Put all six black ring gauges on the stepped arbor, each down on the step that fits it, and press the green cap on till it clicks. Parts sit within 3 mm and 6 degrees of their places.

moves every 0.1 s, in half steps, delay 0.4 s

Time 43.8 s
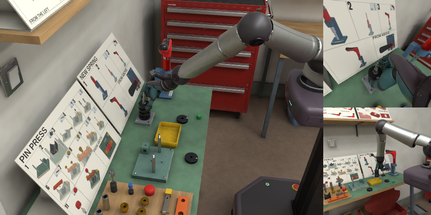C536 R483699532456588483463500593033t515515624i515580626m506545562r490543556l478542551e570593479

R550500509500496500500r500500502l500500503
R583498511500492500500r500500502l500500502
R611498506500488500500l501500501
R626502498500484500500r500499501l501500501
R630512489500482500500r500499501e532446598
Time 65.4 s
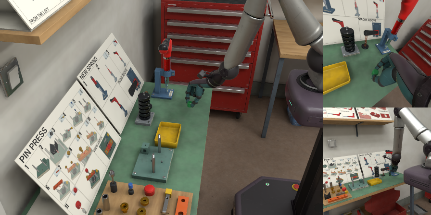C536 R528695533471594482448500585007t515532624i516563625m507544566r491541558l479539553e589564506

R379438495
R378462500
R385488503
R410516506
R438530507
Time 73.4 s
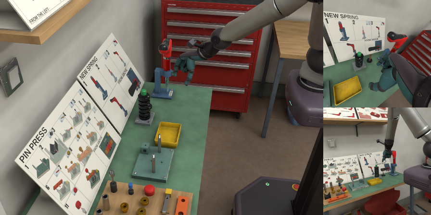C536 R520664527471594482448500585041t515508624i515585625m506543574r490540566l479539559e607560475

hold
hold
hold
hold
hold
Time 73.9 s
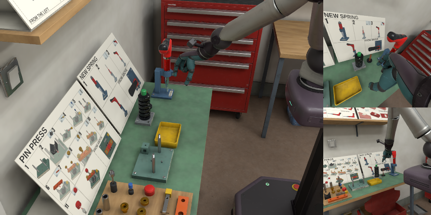C536 R520664527471594482448500585041t515508624i515585625m506543574r490540566l479539559e607559475

hold
hold
hold
hold
hold
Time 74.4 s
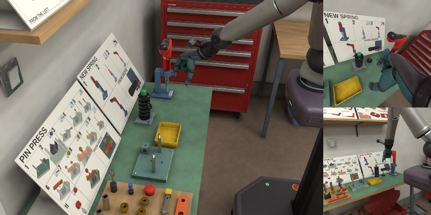C536 R520664527471594482448500585041t515508624i515585625m506543574r490540566l479539559e607559475

done
